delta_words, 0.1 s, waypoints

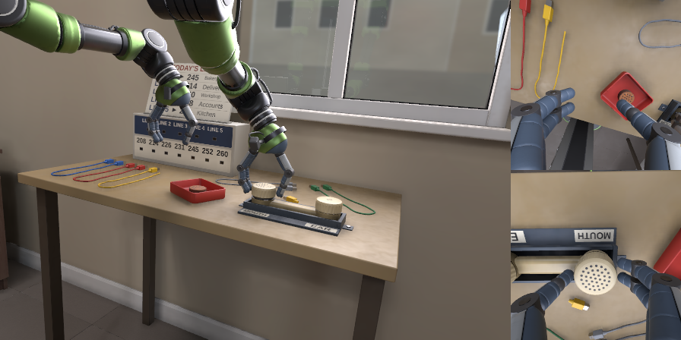R 37 212 774, 1 100 0, -94 1 33, 62, tips 0 -40 145, 12 39 147, -12 39 147. L -214 128 900, 0 100 0, 99 0 -16, 60, tips 0 39 145, 12 -38 147, -12 -38 147. Base. Camera 1066, 2 21 98, 100 -8 0

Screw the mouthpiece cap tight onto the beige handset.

R up 1 cw 7 close 12t500507500i500493500m500493500 L right 0 tipaway 0 open 2t500500500i500500500m500499500 B500500500
